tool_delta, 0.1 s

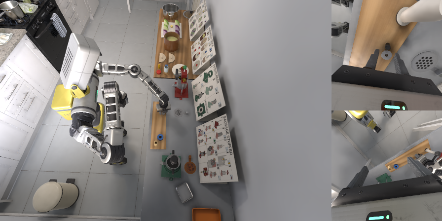R -235 781 428, 0 100 1, 38 -1 93, 110. L 16 1130 596, 0 100 0, 97 0 23, 42. Base. Camera 1161, 3 88 48, 100 -3 0

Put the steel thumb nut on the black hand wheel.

R500500500 L500500505500500500500 B500500500
